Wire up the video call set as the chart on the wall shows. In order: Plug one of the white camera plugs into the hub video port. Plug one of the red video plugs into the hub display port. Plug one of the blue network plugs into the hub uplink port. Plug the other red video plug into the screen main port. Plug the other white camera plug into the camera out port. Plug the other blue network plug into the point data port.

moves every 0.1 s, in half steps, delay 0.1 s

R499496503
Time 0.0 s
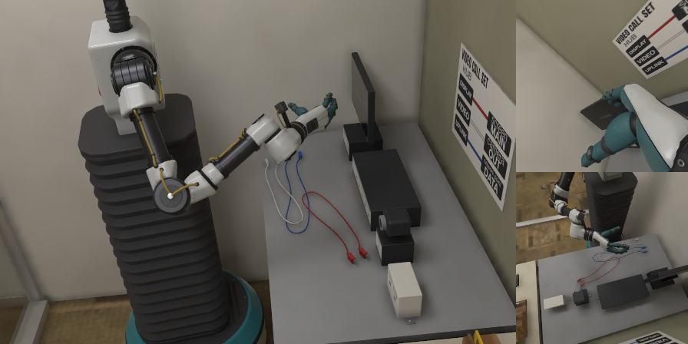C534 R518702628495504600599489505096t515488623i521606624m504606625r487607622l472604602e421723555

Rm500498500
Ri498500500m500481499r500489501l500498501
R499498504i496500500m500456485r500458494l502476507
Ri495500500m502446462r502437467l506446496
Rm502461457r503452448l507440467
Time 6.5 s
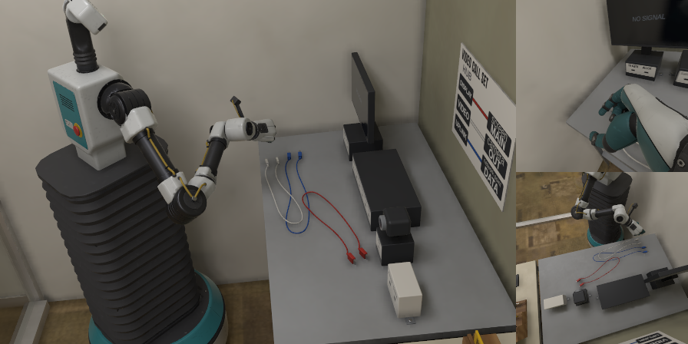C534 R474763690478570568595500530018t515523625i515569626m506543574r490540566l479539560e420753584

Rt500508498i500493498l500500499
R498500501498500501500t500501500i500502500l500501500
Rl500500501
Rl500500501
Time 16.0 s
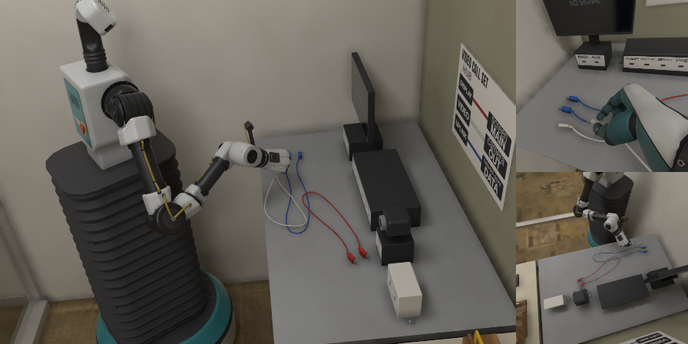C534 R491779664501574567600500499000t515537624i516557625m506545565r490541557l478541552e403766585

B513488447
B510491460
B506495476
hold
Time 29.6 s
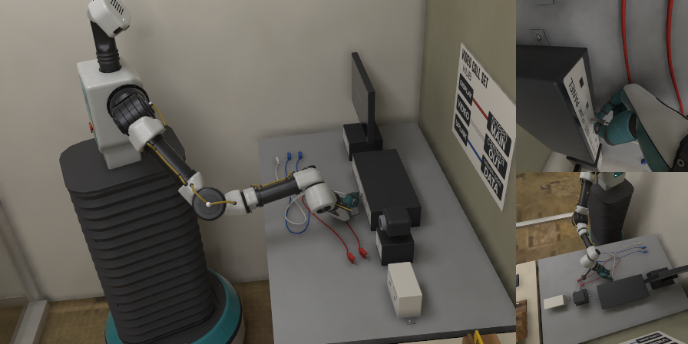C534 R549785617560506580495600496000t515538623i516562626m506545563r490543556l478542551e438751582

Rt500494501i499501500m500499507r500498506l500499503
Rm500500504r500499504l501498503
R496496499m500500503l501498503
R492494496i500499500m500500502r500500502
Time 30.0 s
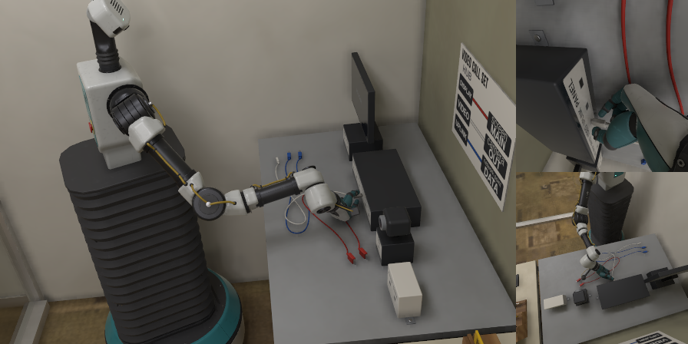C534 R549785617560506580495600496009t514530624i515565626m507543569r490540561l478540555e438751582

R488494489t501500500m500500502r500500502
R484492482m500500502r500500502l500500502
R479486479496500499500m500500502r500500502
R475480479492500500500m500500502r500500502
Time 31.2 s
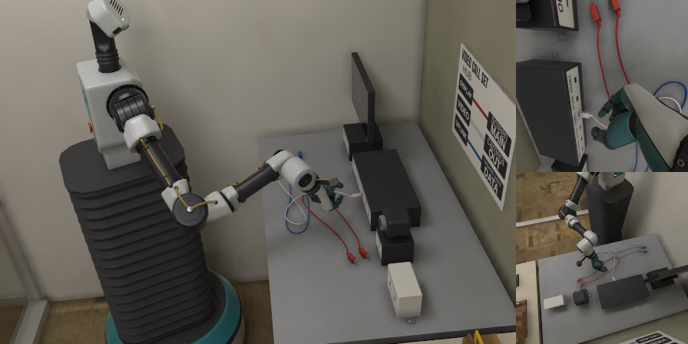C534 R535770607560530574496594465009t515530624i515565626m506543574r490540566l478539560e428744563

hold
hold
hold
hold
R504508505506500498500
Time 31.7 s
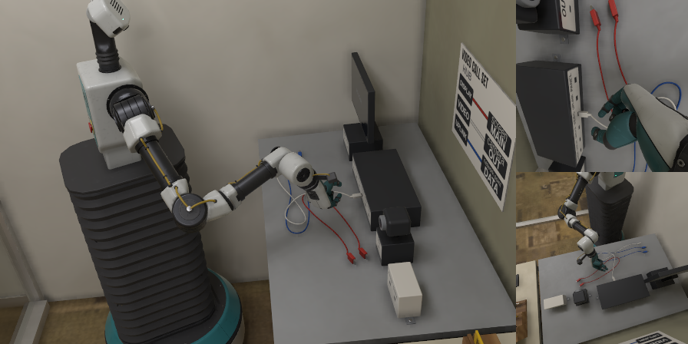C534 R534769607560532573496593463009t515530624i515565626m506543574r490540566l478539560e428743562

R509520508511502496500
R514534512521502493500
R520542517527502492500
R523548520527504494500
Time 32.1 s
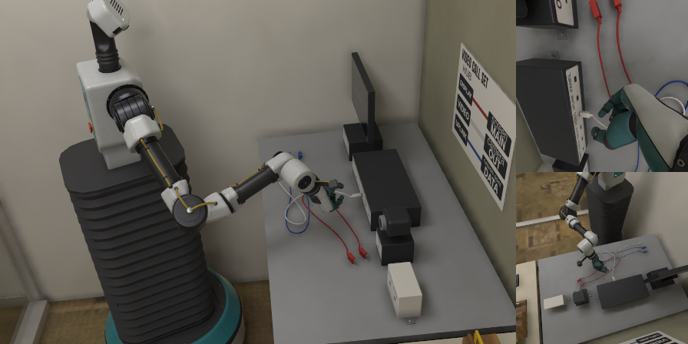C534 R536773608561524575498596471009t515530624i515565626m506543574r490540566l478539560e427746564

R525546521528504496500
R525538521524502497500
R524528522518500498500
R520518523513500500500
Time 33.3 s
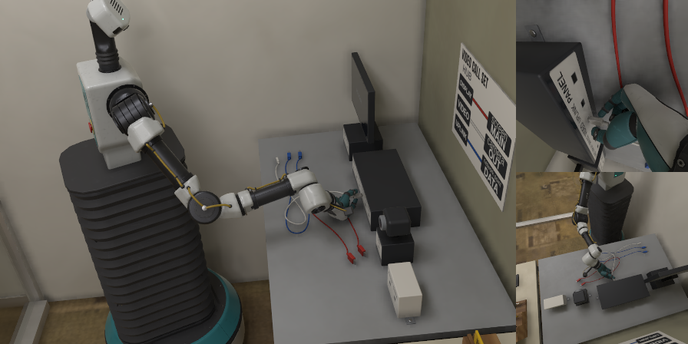C534 R548786619563503577500600497009t515530624i515565626m506543574r490540566l478539560e435754582

hold
Rt500505500i501494500m500501500
hold
Ri501494500
Rt500504500i501494500
Rt499504500i500494500
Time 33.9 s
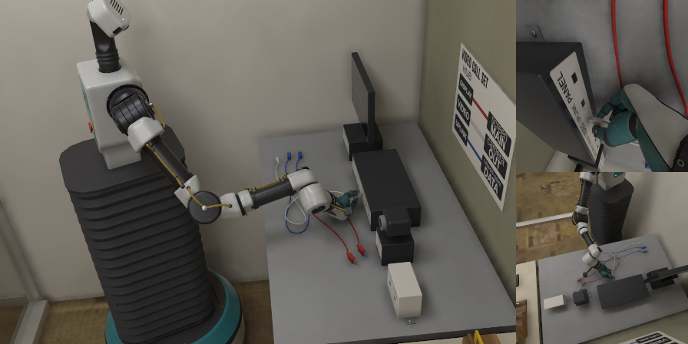C534 R548786619563503577500600497002t515534624i516559626m506544574r490540566l478539560e435754582

Rt500504500i500499499
Rt500506498i501491497
Rt502517494i504481493m500500498r500501498l501500498
Rt503526489i505471488m500500497r500500497
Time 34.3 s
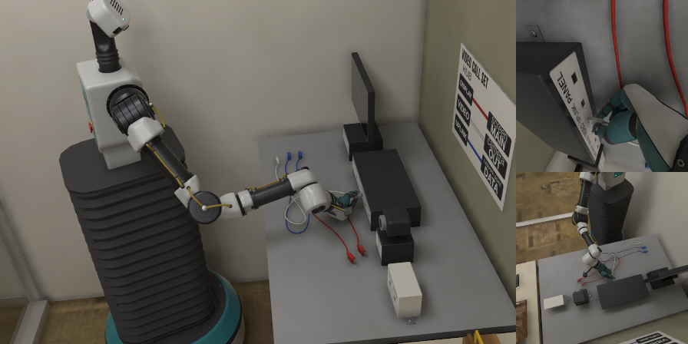C534 R548786619563503577500600497000t515537625i516557626m506544574r490540566l478539560e435754582

Rt503528487i504469485m500500497r500500497l501500497
Ri503469484m500500497r500500497
Rm500500497r500500497l501500498
Rm500500497r500500497l500500498
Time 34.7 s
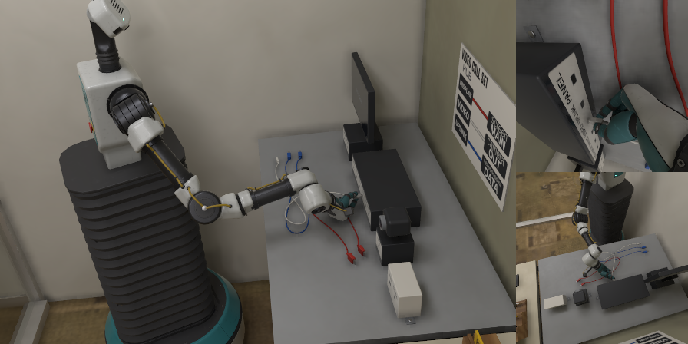C534 R548786619563503577499600497000t515538624i517556626m506543570r490540562l479539557e435754582

Rm500500497r500500497l500500498
hold
Rt504528487m500500497r500501498l500501498
hold
R499492503
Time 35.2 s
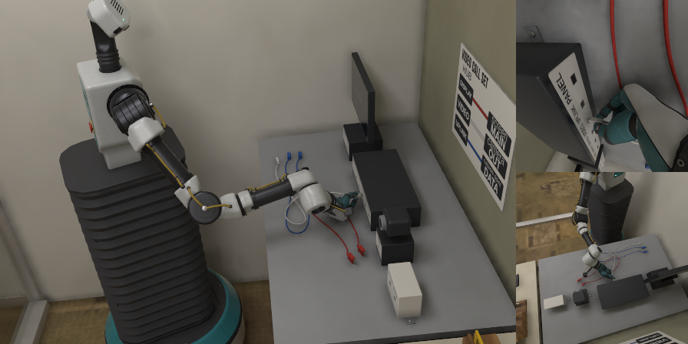C534 R548786619563503577500600497000t515538624i516556626m506543565r491541558l479540553e434754582

Rm500501499r499501498l500501498
hold
hold
Rm500501499r500502499
R497494505
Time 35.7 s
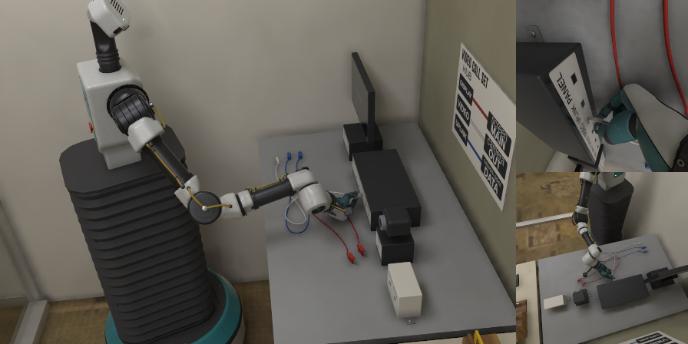C534 R548786619563503577500600497000t515538624i516556626m506544563r490542556l478541551e435754582

R498494507
R500494508
R504492507
R507490508
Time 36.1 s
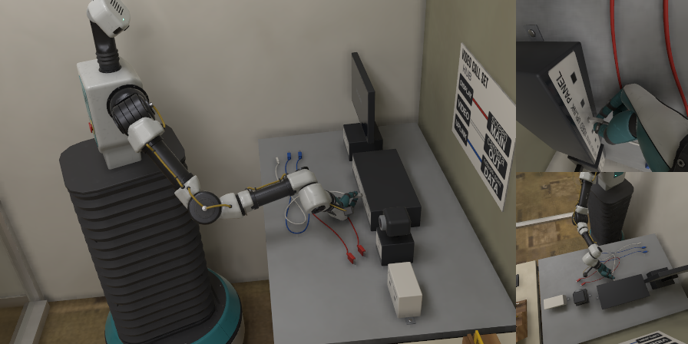C534 R548786619563503577500600497000t515538624i516556626m506545563r490543555l478541551e435755582

R509488508
R513488508
R517488507
R518486509
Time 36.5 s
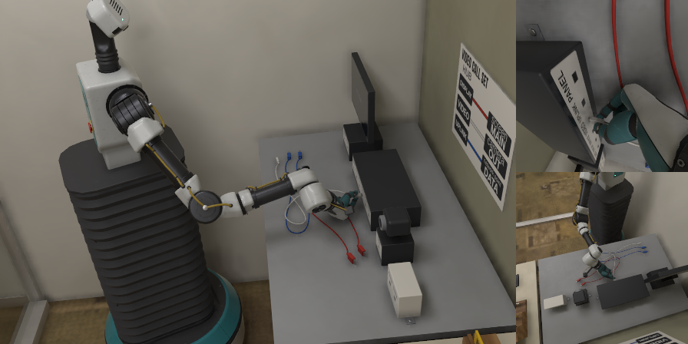C534 R548785619563503577499600497000t514539624i516556626m506545563r490543555l478541551e436754583

R516486510
R513486508
hold
Rt505526488
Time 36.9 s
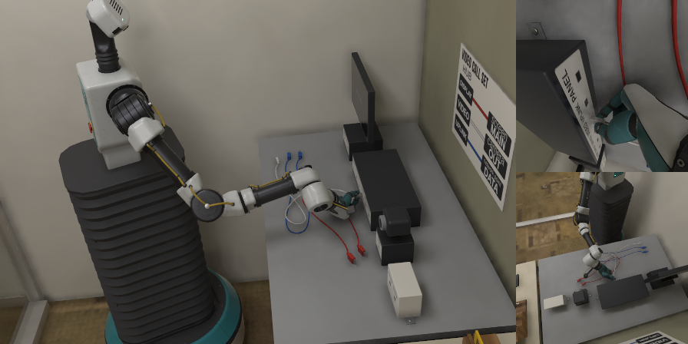C534 R549785620563504577499600497000t513539624i516557627m506545563r490543555l478541551e437754584

R513486507
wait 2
R508486506
R506488505
R503490503
R499492503499500498500
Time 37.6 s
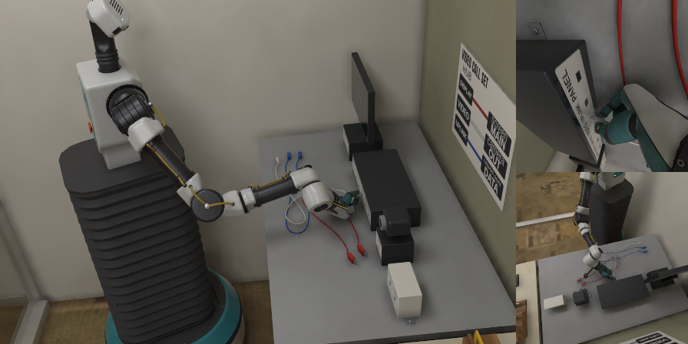C534 R549785620563503577499600497000t513539624i516557627m506545563r490543555l478541551e437754584

R496492501500500500500
R494494502
R494494500
R494494500
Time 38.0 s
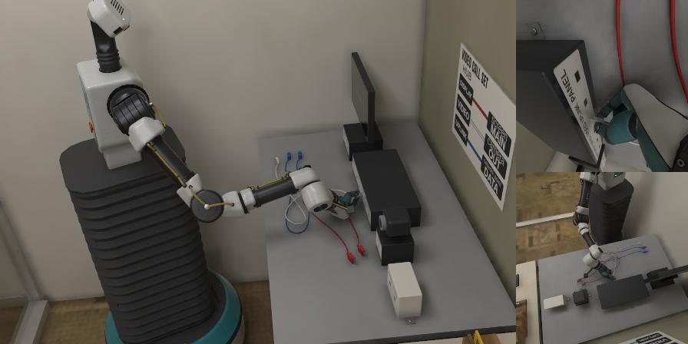C534 R549785620563504577498600497000t514539624i516557627m506545563r490543555l478541551e436754584

hold
hold
Rt501514495i502483494
Rt499500500i500499500
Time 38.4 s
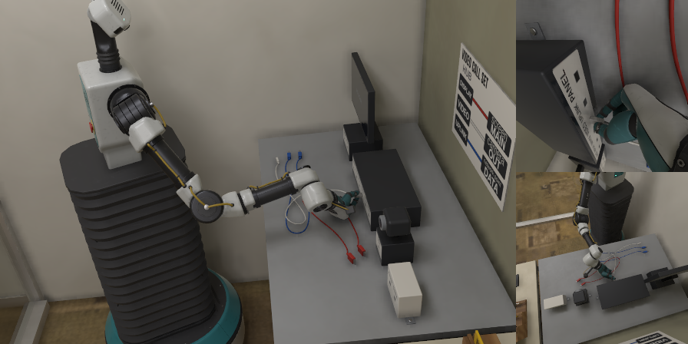C534 R549785620563504577498600497000t515539624i516557627m506545563r490543555l478541551e436754583

Rt500498500i500502500
Rt500496500i500503500
Rt500491500i499508499m500500502r500499502l500499501
Rt500493500i499507498m500497504r500498506l501497503
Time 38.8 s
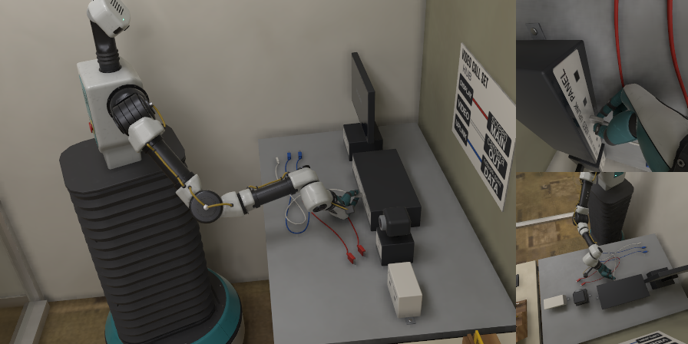C534 R548785620563503577499600497001t514537624i516560627m506545563r490543555l478541551e435754583

Rt501495500i500504498m500499505r500499504l501498505
Ri500500499m500500508r500497504
R496496499i500498500m500500506r500498504l500499503
R492496496m500500505l500500502
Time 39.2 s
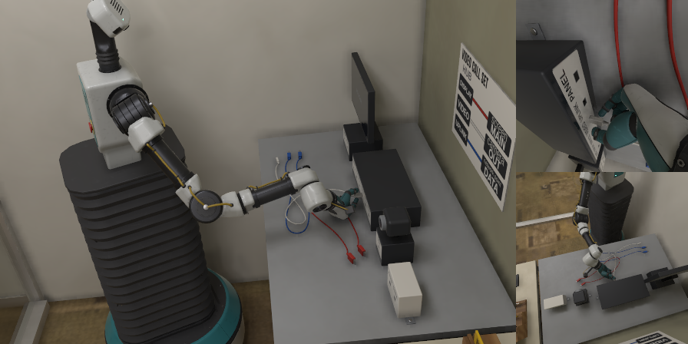C534 R548785620563503577499600497010t515529624i515566625m506544569r490541561l479539555e436754583

R486494490r500500502l500500502
R482492483m500500502r500500502
R476488478496500499500l500500502
R474482477492500500500r500501501
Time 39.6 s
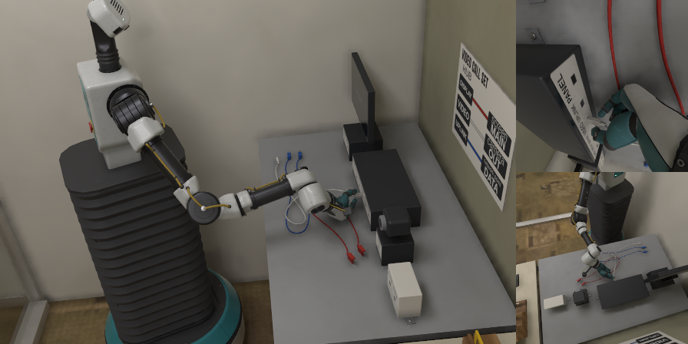C534 R546785617563503577499600497010t515529624i515565625m506543574r490539564l478538558e434754580

R471470480485500500500r500501501
R465458482479500498500
R462448487472498498500
R463442488468498499500
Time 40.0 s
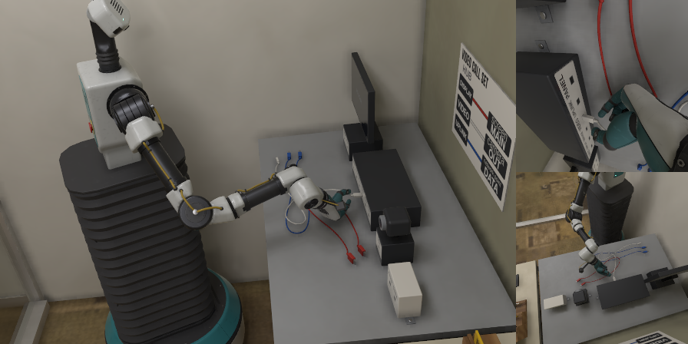C534 R541780612564511576499599486010t515529624i515565625m507543574r490540566l478538559e428751571

R467446494468500499500
R474458498477500499500
R483472499485500498500
hold
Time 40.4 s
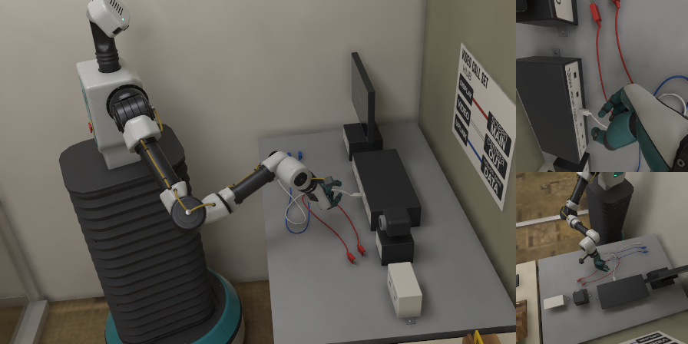C534 R534770610563527573500594466010t515529624i515565625m507543574r490540566l478538560e426747564

hold
R501496502
hold
R498496501495496497500t500497500i500503500
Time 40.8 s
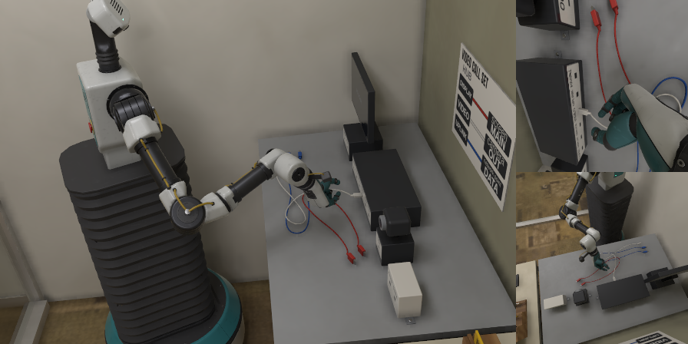C534 R533769610563529572500593463010t515529624i515565625m507543574r490540566l478538560e425746563

R496498495489490493500
R496500487480482489500
R498502480469474482500
R497504476462468478500
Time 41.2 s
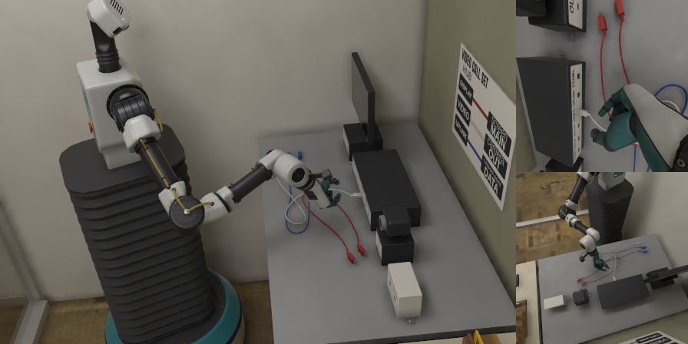C534 R533769608560532574507589456014t515526624i515567625m506543574r490540566l478538560e425745562

R496504472457464478500
R495502470454462479500
R496504472454462479500
R496504474452462481500
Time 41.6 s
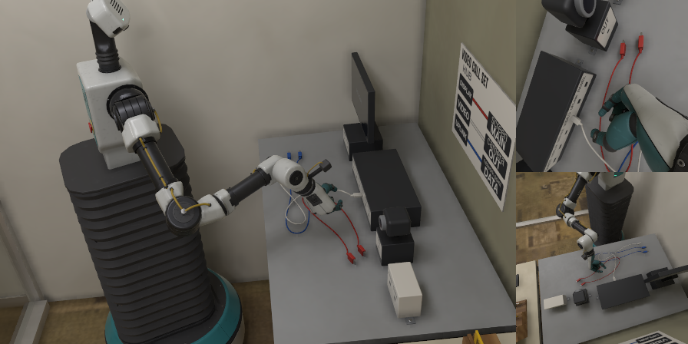C534 R532772603546546576534570437014t515526624i515567625m506543574r490540566l478538560e423743559

R496504474450462482500
R496502474451462484500
R494502475450462486500
R495502476450464486500
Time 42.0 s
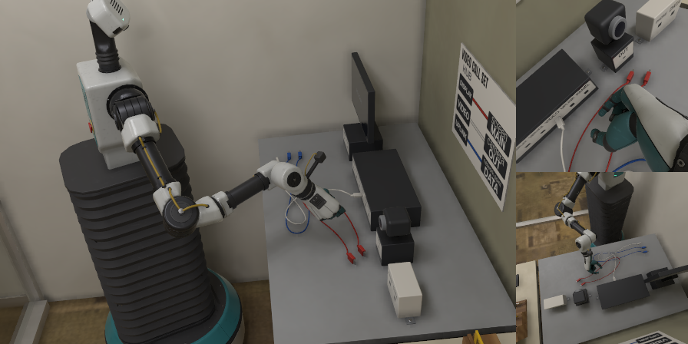C534 R531774596533566567561539431014t515526624i515567625m506543574r490540566l478538560e422742557

R495504476448462489500
R495504478447462491500
R495504478449464491500
R493504479448464493500
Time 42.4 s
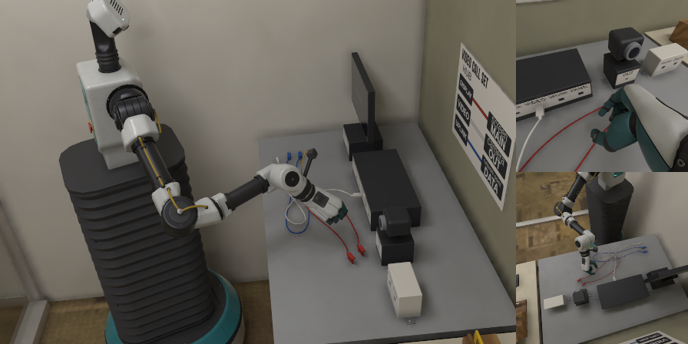C534 R530776590523586546581509442014t515526624i515567625m506543574r490540566l478538560e421742557

R493506479446464496500
R494506481446464496500
R494506481446464496500
R492508481445466498500
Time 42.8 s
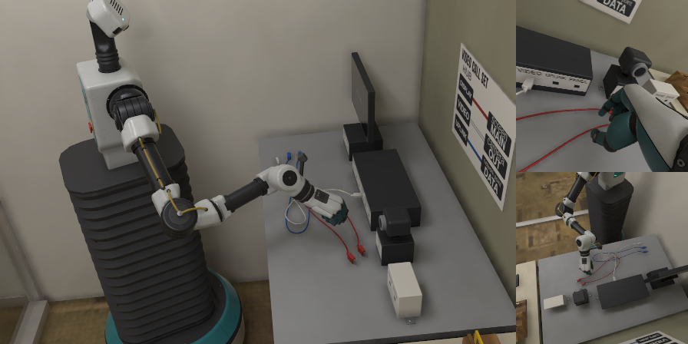C534 R529778584519597515594487467014t515526624i515567625m506543574r490540566l478538560e420745559

R492508481446466500500
R494508481446466502500
R493510479444466503500
R492508480444468503500
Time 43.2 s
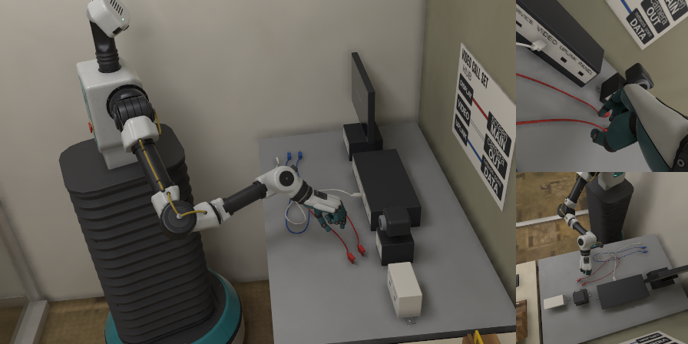C534 R528780578520596481598480499014t515526624i515567625m506543574r490540566l478538560e418749561

R490510480445468505500
R492510481445470506500
R492512481447472506500
R493508485458476505500
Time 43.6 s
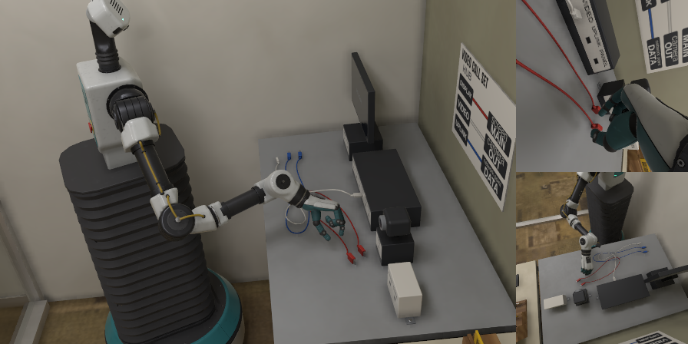C534 R527783572525582449595488529014t515526624i515567625m506543574r490540566l478538560e416753565

R495506489468482504500
R496502493480490502500
hold
hold
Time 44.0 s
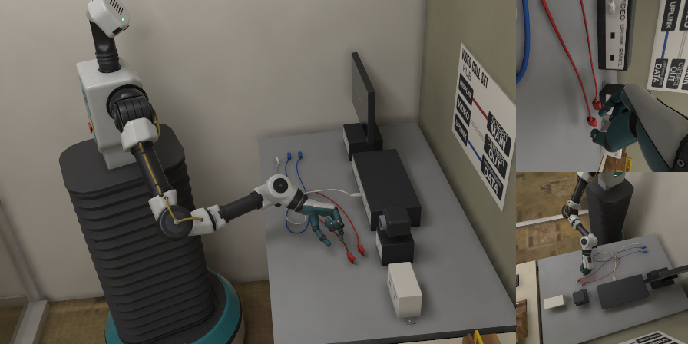C534 R526784569531569434590500543014t515526624i515567625m506543574r490540566l478538560e414755566

hold
hold
hold
R501498502
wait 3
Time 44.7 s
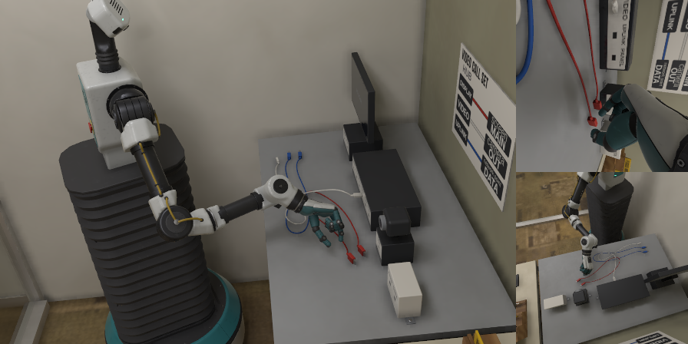C534 R526784569531568434590500543014t515526624i515567625m506543574r490540566l478538560e414755567

R505498496
R512500490
R517502482
R524504476
